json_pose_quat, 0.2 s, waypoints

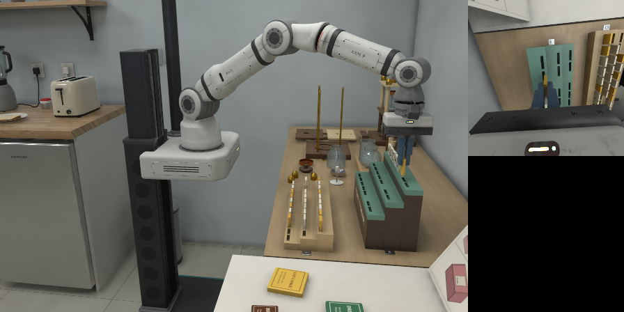R 684 -320 224, 0 0 -100, -100 0 0, 5. Base. Camera 445 -1396 577, -18 93 -31, 98 18 -3
{"arm": {"position": [0.684, -0.320, 0.224], "rotation": [0.001, -0.708, 0.706, 0.001], "gripper": 0.005}, "base": [0.000, 0.000, 0.000]}

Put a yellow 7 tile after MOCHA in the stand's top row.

{"arm": {"position": [0.688, -0.323, 0.218], "rotation": [0.002, -0.708, 0.706, -0.001], "gripper": 0.000}}
